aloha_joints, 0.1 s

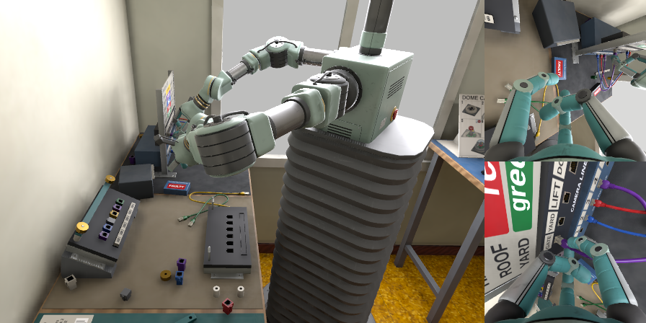R joints 94 -9 -121 66 81 -37 -99, 636 190 162, 50 42 -76, -74 -25 -62, 19, tips 0 28 100, 11 7 147, -6 11 147. L joints 87 91 -110 134 51 -43 -121, 429 365 182, 67 -22 -71, 67 -22 71, 31, tips 0 -29 102, 18 -10 146, -18 -11 147. Torso joints 475. Base. Camera -264 996 697, 51 -72 -48, -80 -60 5
[1.520, 1.590, -1.921, 2.342, 0.895, -0.746, -2.119, 0.22, 0.000, -0.029, 0.102, 0.018, -0.010, 0.146, -0.018, -0.011, 0.147, 1.642, -0.152, -2.106, 1.147, 1.413, -0.653, -1.719, 0.14, 0.000, 0.028, 0.100, 0.011, 0.007, 0.147, -0.006, 0.011, 0.147, 0.475, 0.000, 0.000, 0.000]

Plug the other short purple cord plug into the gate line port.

[1.520, 1.590, -1.921, 2.340, 0.896, -0.744, -2.121, 0.22, 0.000, -0.029, 0.102, 0.018, -0.011, 0.146, -0.018, -0.011, 0.147, 1.636, -0.174, -2.101, 1.102, 1.450, -0.664, -1.746, 0.03, 0.000, 0.028, 0.100, -0.008, 0.004, 0.139, 0.010, 0.004, 0.138, 0.475, 0.000, 0.000, 0.000]
